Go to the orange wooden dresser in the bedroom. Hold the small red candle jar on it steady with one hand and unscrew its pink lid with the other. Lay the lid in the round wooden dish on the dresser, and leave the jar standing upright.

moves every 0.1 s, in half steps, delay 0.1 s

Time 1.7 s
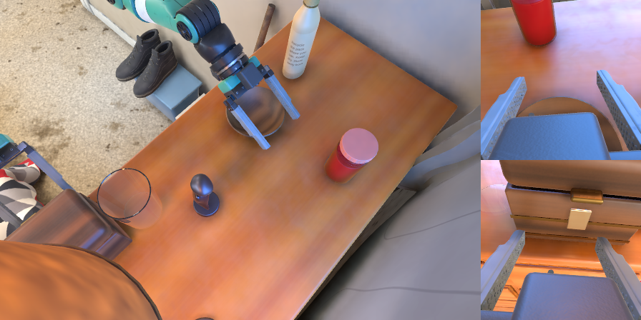C568 R418642280562554443432500427080e336602357 L521642321562554443432500427080e440620397

hold
R506500514500494500500
R516502538499486499500e444490446 L503498500
R526500556497480497500e415488389 L504498501499502499500
R533498563497476497500e413492337 L507496501
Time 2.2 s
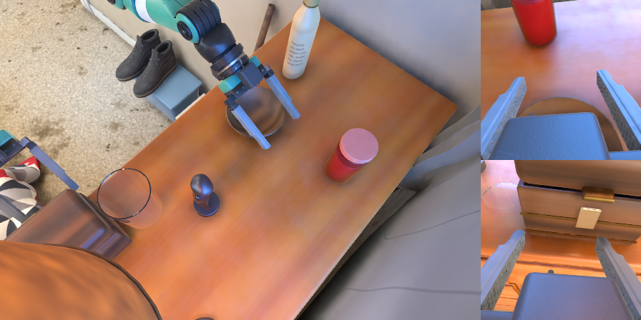C568 R420642284564554446436500423080e333602355 L522642321562554443432500427080e440620397

R539492563497476494500e446498314 L507496501499502499500
R546486564496476493500 L507496501
R560478573494472489500 L507496501499502499500
R576470577494470486500 L509496503499504499500
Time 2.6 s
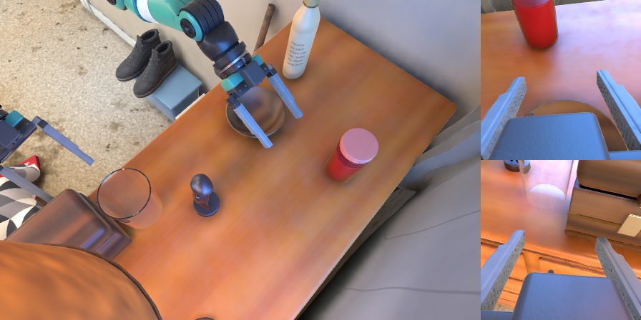C568 R427641296574550455448499414080e321601323 L523641321561553441431500428080e440620396

R587466577496470487500 L511496503499504499500
R594462567496474487500 L511496503499504499500
R600458555496478487500 L510494501
R602456544496482487500 L509494503499502499500
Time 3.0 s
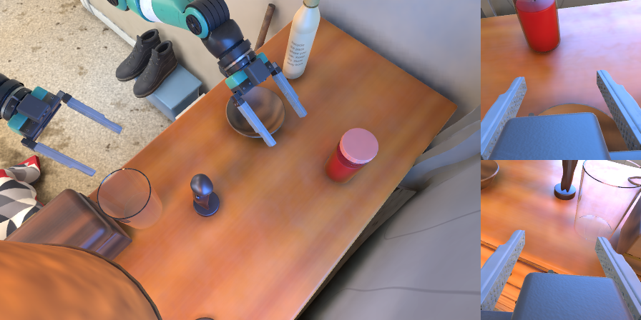C568 R443635308584542467464500407080e331607310 L525641321560552439429500429080e440620396

R604456534496484487500 L509494503499502499500
R604456525497488489500 L509496503499504499500
R605458518498490490500 L510496501499504499500
R608460513498494493500 L510496501497504497500
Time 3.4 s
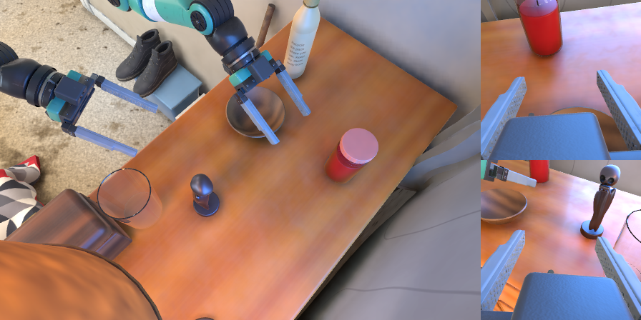C568 R462627314590535474472500404080e346616317 L526640322560551438428500431080e441620395

R609464508498496493500 L510494501
R609466506499496496500 L509494503499504499500
R609470503 L509494503499504499500
R610474501 L510496501
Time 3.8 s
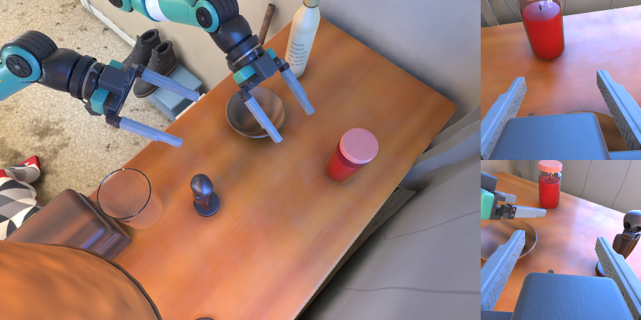C568 R482620316592531476475500403080e365620322 L528639322559550436427500432080e442620395

R610480501 L510496501499502499500
R610486501501500501500 L510496501499502499500
R610492501503500506500 L509496503499504499500
R612498503503500508500 L509496503499504499500
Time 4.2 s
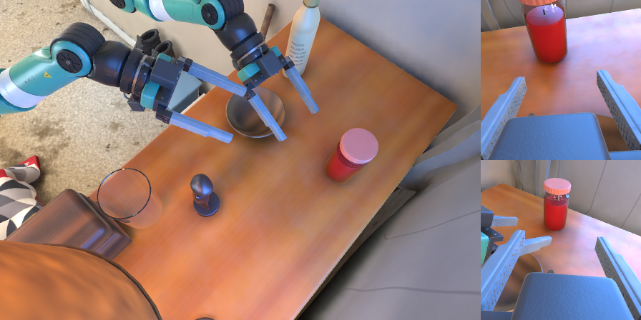C568 R502617316592532476475500403080e386619325 L530638323559548435426500433080e443620395

R612504505503500511500 L510494501499504499500
R605508507503500511500 L510494501
R584510506503500511500 L507496501499502499500
R558510503 L504498501499502499500
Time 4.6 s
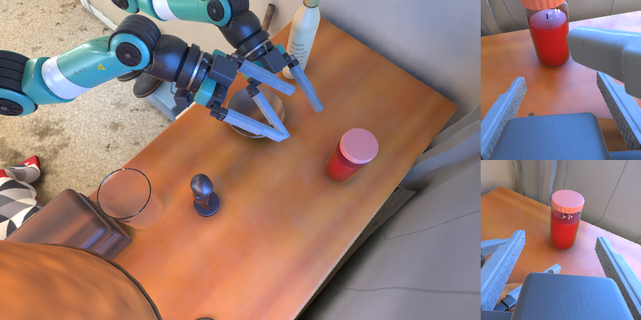C568 R522617316590538477475500403080e406612326 L531637323558547433424500435080e444620394

R528508502
hold
R501502501501500501500
hold
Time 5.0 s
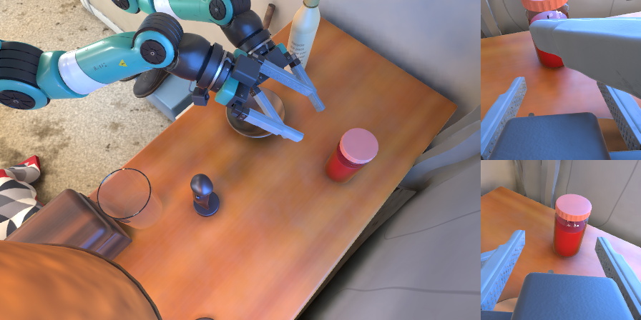C568 R528618317589540477475500403080e414608327 L532637323557547433424500435080e444620394

R500502500
B503500500
B513501500
L501498499 B527503500
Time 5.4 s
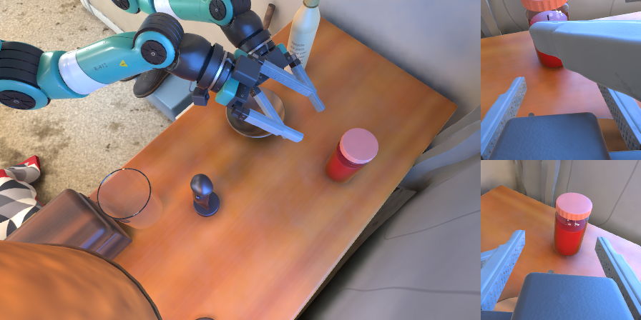C568 R528618317589541477475500403080e414608327 L532637323557547433424500435080e445620394

B536504500
B534503500
B520502500
hold
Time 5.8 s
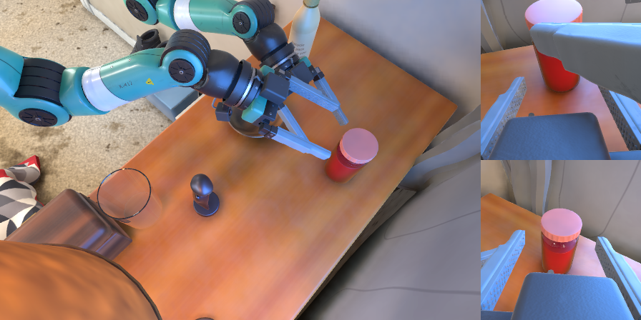C568 R539618308589540477475500403080e424608319 L543636314557546432424500435080e454620386

hold
hold
hold
hold
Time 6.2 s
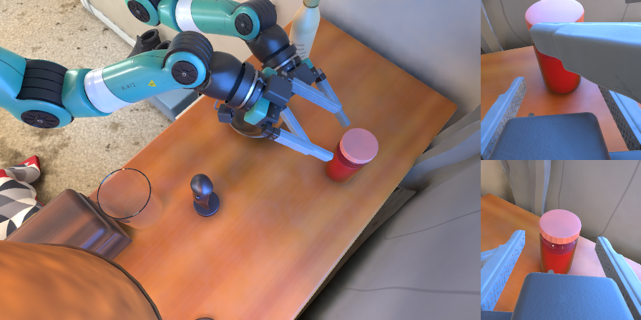C568 R539618308589541477475500403080e425608318 L543637315557547433424500435080e456620385

hold
R514504500501506504500 L510502490
R528508497502512510500 L518504479501502501500
R545512494504522515500 L529508467
R548518491506528520500 L535514461503502503500
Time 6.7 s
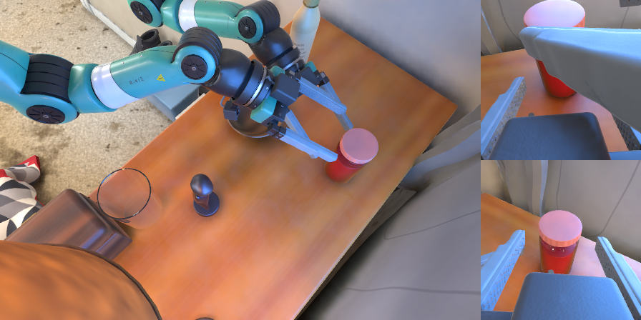C568 R542619308586544474471500404080e428606319 L545637312557547432423500436080e457620384

R548522488509530520500 L536522457503502503500
R542522485509530520500 L536526457503504503500
R531520485509526517500 L529524464
R520514491506520514500 L522518474501504501500
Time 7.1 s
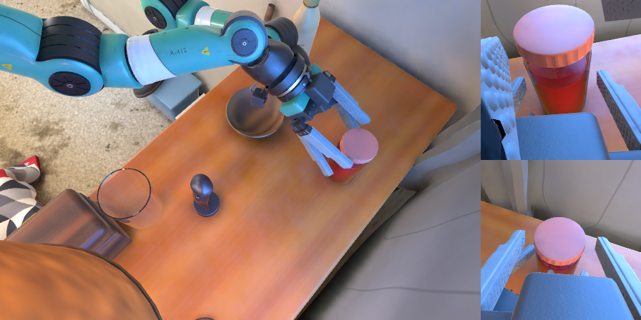C568 R550623306574555461453500412080e442591322 L551641305555549432422500437080e465619379

R508510494 L511510486
R503504497501504504500
hold
L500500500500500500460
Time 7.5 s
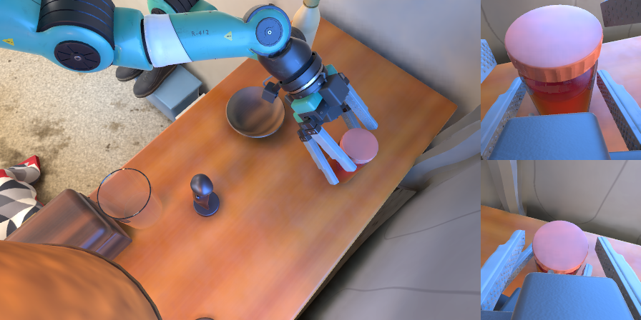C568 R552624305569559457448500415080e450580324 L553643302554549432421500438080e469617377

L500500500500500500460
L500500500500500500460
L500500500500500500460
L500500500500500500460
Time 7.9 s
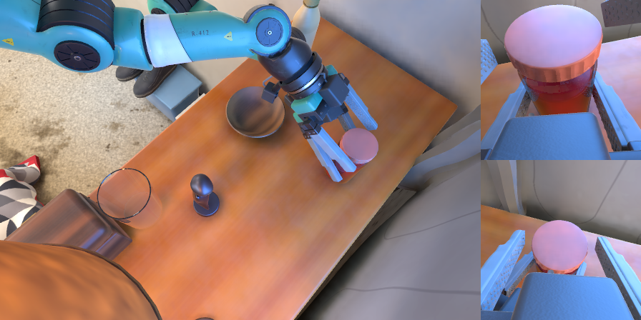C568 R552624304569559458448500415080e450579324 L553643302554549432421500438061e469617377

L500500500500500500490
L500500500500500500490
L500500500500500500490
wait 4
R500500500500500500460
R500500500500500500460
R500500500500500500460
R500500500500500500460
R500500500500500500460
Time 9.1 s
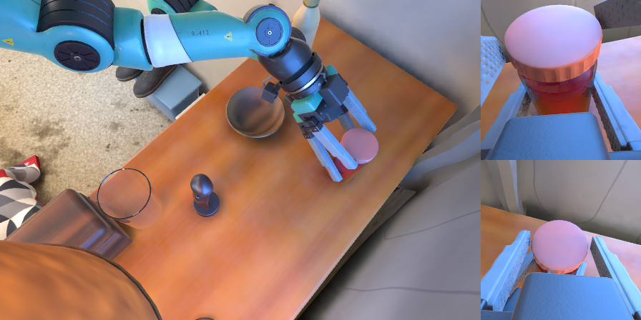C568 R552624305569559458448500415062e450579324 L553643302554549432421500438061e469617377

R500500500500500500490
R500500500500492500490
R500500500500478500490
R500502500501460501500
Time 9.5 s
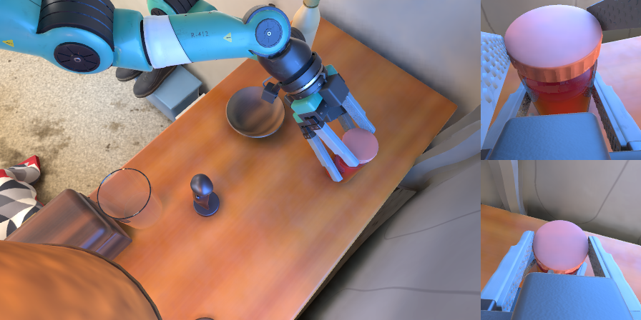C568 R552624305569559459449500414060e450580324 L553643302555550432422500437061e469617377

R503502503499442501500
R503502503500432500500
R501502504499428499500
R500502506499428499500
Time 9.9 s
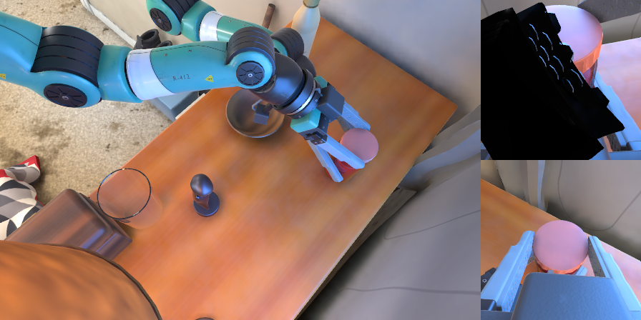C568 R552624305578560483478501402060e444590317 L554643302556550433423500436060e469617377

R499502504499430499500
R499502504499432499500
R499502504499436499500
R497502503499446499500
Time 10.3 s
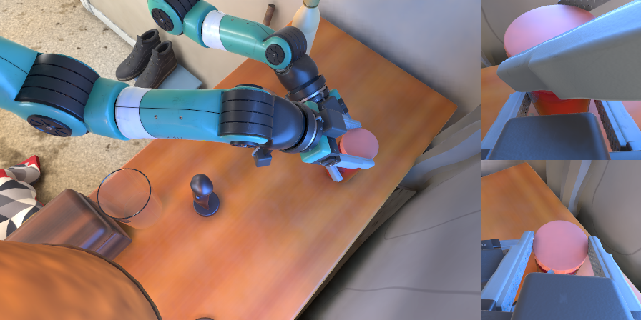C568 R552624306579559518521501402060e443590306 L554643302554550432421500438060e469617377

R499500501499460499500
R497500500497476500510
hold
hold
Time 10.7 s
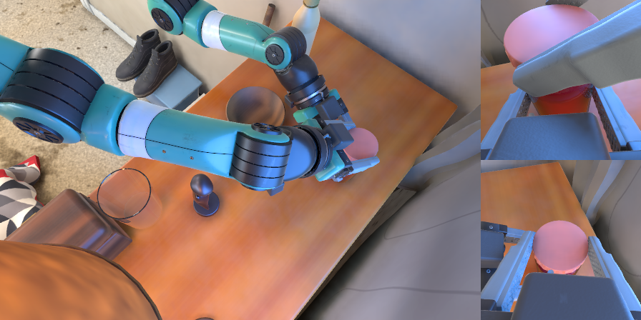C568 R552624306573559535544500410060e449579298 L553643302554549432421500438060e469617377

R501500499500500500500
hold
hold
R500502500500510500500
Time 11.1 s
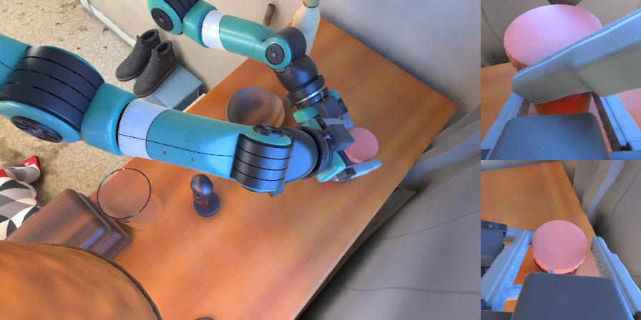C568 R552624306572559536544500410070e449578298 L553643302554549432421500438060e469617377

R500502500499530501500
R500502500501548501500
R501500496500568500500
R500502494500586500500
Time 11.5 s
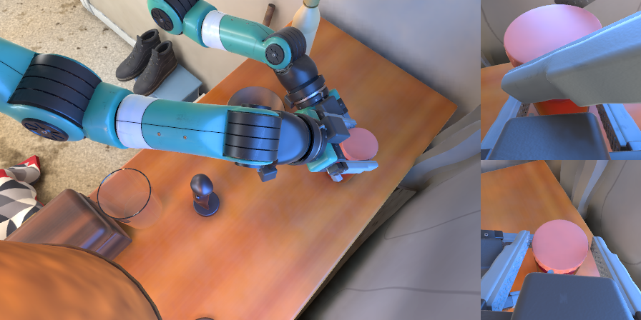C568 R552624306577560521526500403070e445586302 L553643302554549431421500438060e469617377

R500502494500598500500
R501500496500604500500
R501496496499590499500
R500492497497564497500
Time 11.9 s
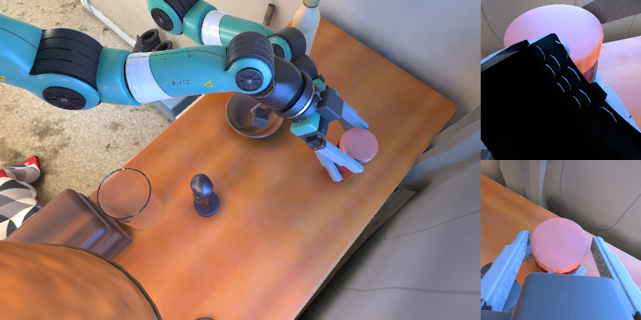C568 R552625305575561475468501405070e444590316 L553643302554549432421500438060e469617377

R497494497497536497482
hold
hold
hold
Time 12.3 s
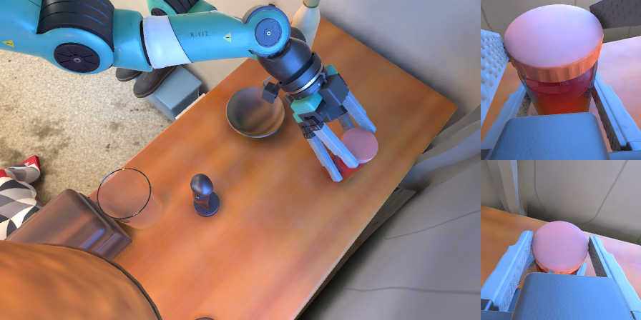C568 R552624305569559458448500415060e450580324 L553643302554549432421500438060e469617377

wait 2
R500502500500490503500
R500502503500468503490
R500502503501446501500
R499504504500422500500
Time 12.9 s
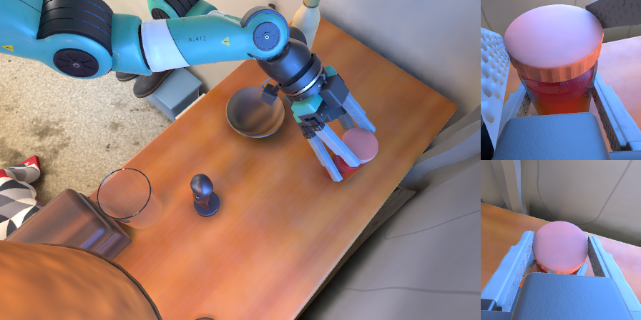C568 R552624305570559460450500413059e448583322 L553643302554550432421500438060e469617377

R500504506500406500500
R499504507497398500500
R499502507499400499500
R499502504499422499500
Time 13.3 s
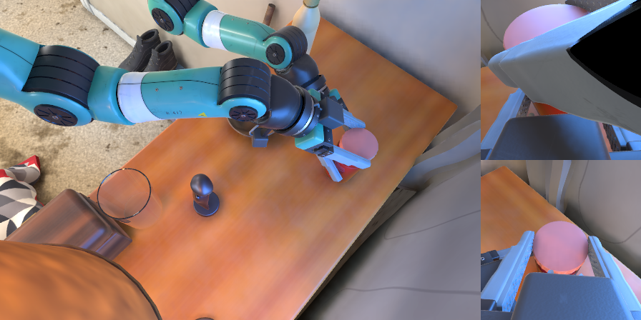C568 R553624306580560505506501400059e443591309 L553643302553551432421500438060e469617377

R499500501499448499511
R497500500500474500500
hold
hold
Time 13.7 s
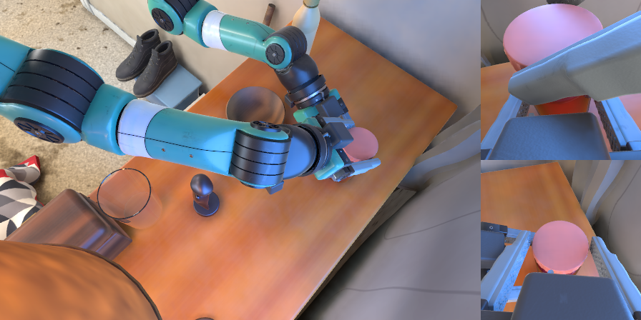C568 R552624306573559535543500410070e449579298 L553643302554550432421500438060e469617377

R501502499499504501500
R501502499499520501500
R501502499499540501500
R501502499500558500500
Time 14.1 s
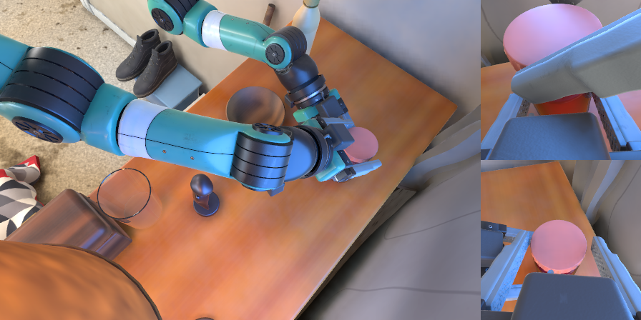C568 R552624306573559533541500409070e448580299 L553643302553550432421500438060e469617377

R501502496500578500500
R500502494500592500500
R500500494499602499500
R500498494499600499500
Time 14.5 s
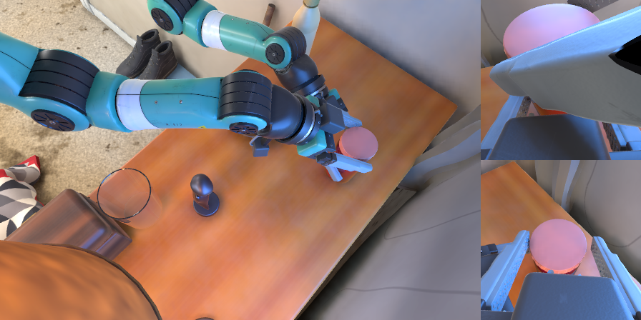C568 R552625305580560499499500400070e442592310 L553643302554549431421499438060e469617377

R500494497497578497500
R499494499499550499482
R499496499499524499500
R499498499
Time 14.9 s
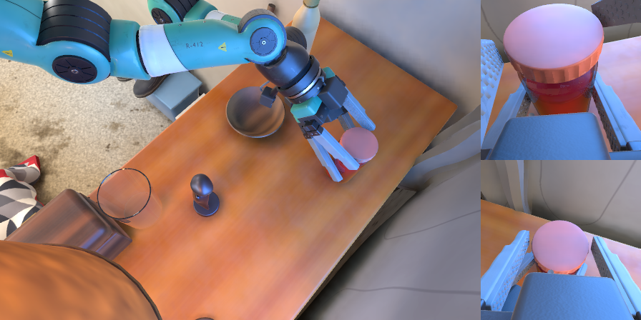C568 R552624305570559461451500413070e449582323 L553643302554550432422500438060e469617377

hold
R500500500499496501500
R501500501500478503500
R501500501500456503490
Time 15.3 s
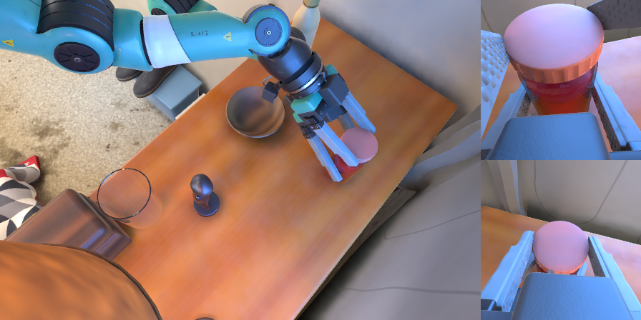C568 R552624305569559458448500415060e450580324 L553643302554549432421500438060e469617377

R500502503500430500500
R500502506500410500500
R499502507499400499500
R499502507499396499500
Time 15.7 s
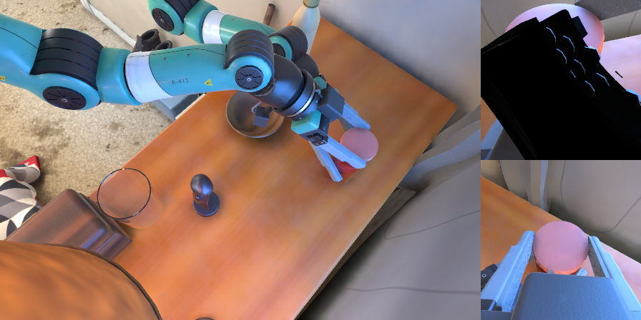C568 R553624305579560487483501401060e443591314 L553643302553551432421500438060e469617376

R497500506499412499500
R497500503499438499500
R497498500499466499500
hold
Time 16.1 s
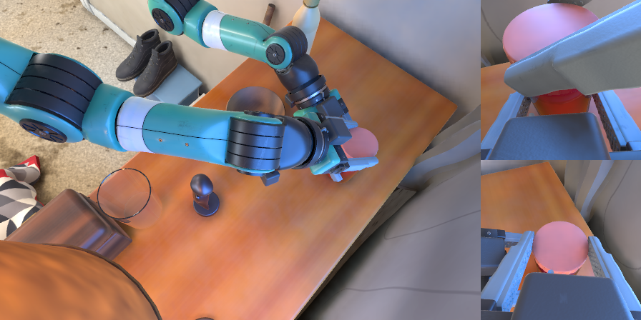C568 R552624306575559531538500407060e447583300 L553643302553550432421500438060e469617377

hold
hold
R500500500
hold
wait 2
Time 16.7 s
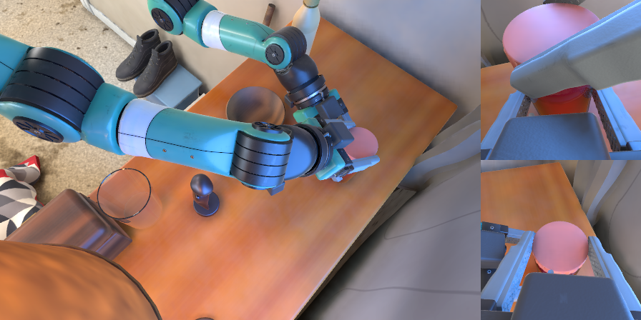C568 R552624307573559535544500410060e449579298 L553643302554550432421500438060e469617377

hold
R499500499500500500510
hold
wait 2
R501502501501510501500
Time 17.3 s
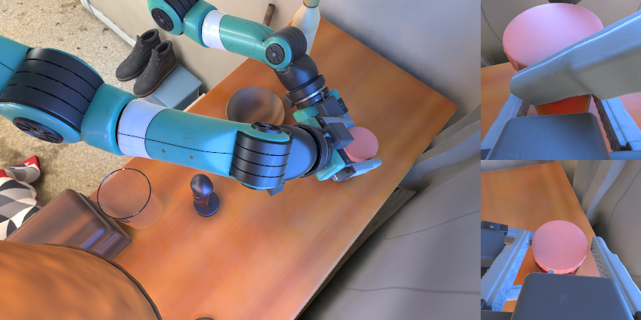C568 R552624306573559535544499410070e449579298 L553643302554550432421500438060e469617377

R501502499501532501500
R500502497500556503500
R500502494499580501500
R501500496500596500500
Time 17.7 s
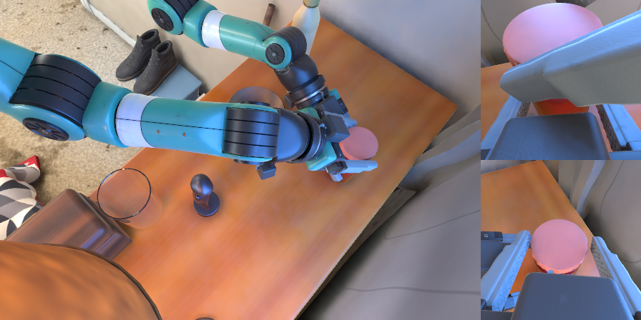C568 R552624306578560518523500403069e445587303 L553643302554549431421499438060e469617377

R501500496499604499500
R500498497499602499500
R500494497497580497500
R499494499497552497482
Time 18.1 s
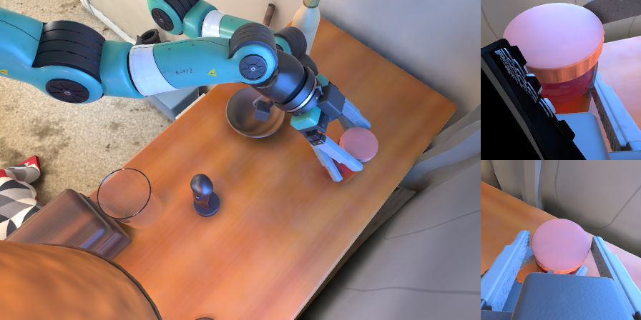C568 R552625305574560470463500407070e445589318 L553643302554550432421500438060e469617377

R497496497499526499500
hold
hold
R499500501500498500500
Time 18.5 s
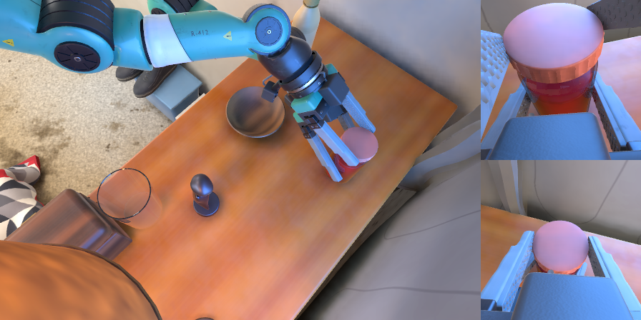C568 R552624305569559458448500415059e450580324 L553643302554550432421500438060e469617377

R500500503500480500500
R500500503501458501490
R501502504501432501500
R500502506500412500500
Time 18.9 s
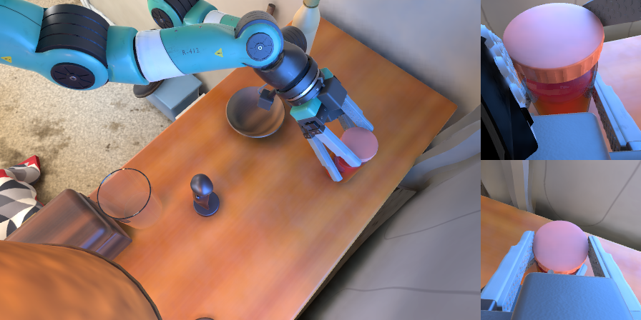C568 R552624305574560470462500408059e447585321 L553643302554550432421500438060e469617377

R500502508500400500500
R499502507500396500500
R499500507499412499500
R499498504500436497500
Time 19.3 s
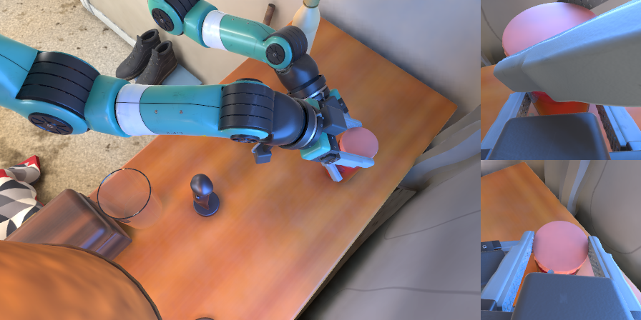C568 R553624306578560518522500403059e443590307 L553643302553551432421500438060e469617376

R497498503500462500511
hold
hold
R499500499500500500500
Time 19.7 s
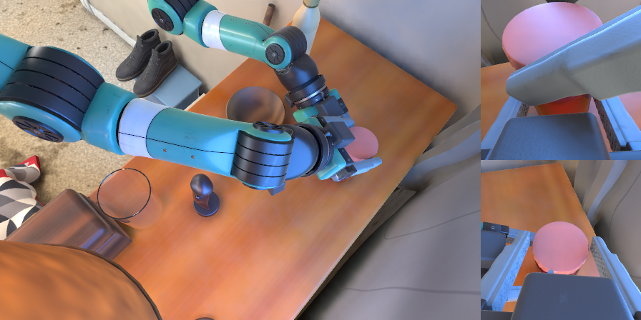C568 R552624307572559536544500410070e449579298 L553643302554550432421500438060e469617377

R501502499500512500500
R501504499500532500500
R501504499500552500500
R501502496500574500500
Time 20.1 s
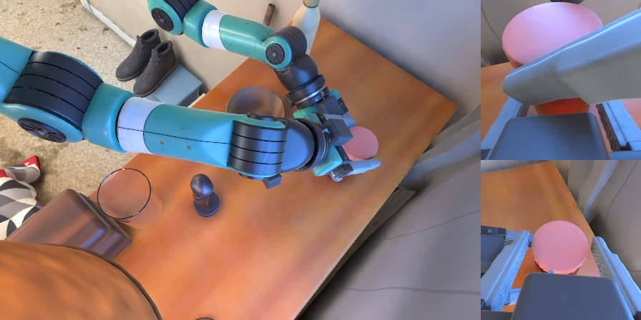C568 R552624306576559527534500406070e447583300 L553643302554550432421500438060e469617377

R500502494500592500500
R500502494500602500500
R500500494500604500500
R500494494499584499500
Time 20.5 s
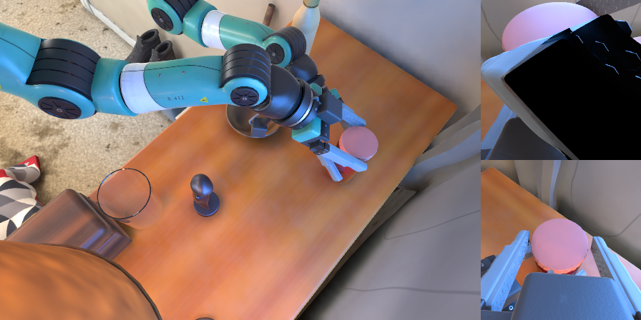C568 R552625305578560484480500402070e443592313 L553643302554549431421500438060e469617377

R500492497497558497482
R497494497497532497500
hold
hold
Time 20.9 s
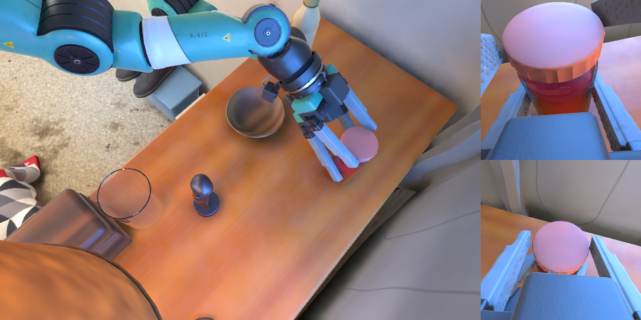C568 R552624305569559458448500415061e449581323 L553643302554550432421500438060e469617377

hold
R500502503500484503500
R500502503500462503500
R500502503500436503490
